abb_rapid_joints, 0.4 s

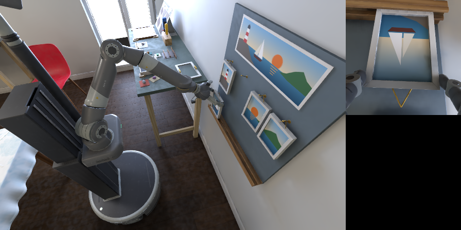R joints -51 42 -52 105 -48 -17 -3, 808 101 904, 81 -3 -59, 4 100 0, 119, tips 0 -74 176, 30 124 157, 0 68 179, -30 124 157. Torso joints 623. Base. Camera 365 -574 1631, 13 64 -76, 96 -27 -6
MoveAbsJ [-50.6,42.4,-51.5,104.9,-48.2,-16.5,-2.9], vmax, fine, tool0;
g_MoveTo 119.1;
Set_thumb [0.0,-74.1,175.7];
Set_index [30.3,124.2,157.1];
Set_middle [0.0,68.3,179.3];
Set_ring [-30.3,124.2,157.1];
Set_torso [622.6];
Set_base [0.0,0.0,0.0];

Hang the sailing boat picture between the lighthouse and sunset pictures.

MoveAbsJ [-50.5,32.4,-48.3,108.4,-63.8,-9.5,2.4], vmax, fine, tool0;
g_MoveTo 104.2;
Set_thumb [0.0,-57.9,177.6];
Set_index [30.3,124.3,156.8];
Set_middle [0.0,47.6,180.0];
Set_ring [-30.3,124.3,156.8];
Set_torso [623.5];
Set_base [-0.1,0.0,0.0];
